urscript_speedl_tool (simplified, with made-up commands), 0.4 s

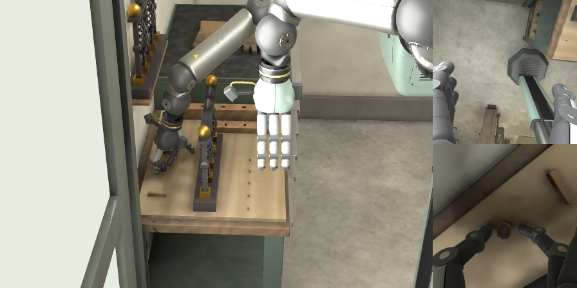R -160 1134 1734, -19 97 13, 59 1 81, 35, tips 0 -27 145, 23 99 133, 0 26 147, -23 102 129. L 106 757 1237, 0 100 0, 3 0 100, 126, tips 0 76 145, 23 -74 147, 0 -74 147, -23 -74 147. Base. Camera 2025, 0 52 85, 100 1 0

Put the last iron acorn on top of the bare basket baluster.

right: speedl(in_tool([0.002, 0.003, -0.001, 0.00, 0.00, 0.00]), a=5)
right: rq_move(183)
right: set_thumb([0.000, 0.000, 0.000])
right: set_index([0.000, 0.003, -0.006])
right: set_middle([0.000, 0.000, 0.000])
right: set_ring([0.000, 0.000, 0.000])
left: speedl(in_tool([0.000, 0.000, 0.000, 0.00, 0.00, 0.00]), a=5)
left: rq_move(0)
left: set_thumb([0.000, 0.000, 0.000])
left: set_index([0.000, 0.000, 0.000])
left: set_middle([0.000, 0.000, 0.000])
left: set_ring([0.000, 0.000, 0.000])
set_base([0.000, 0.000, 0.000])
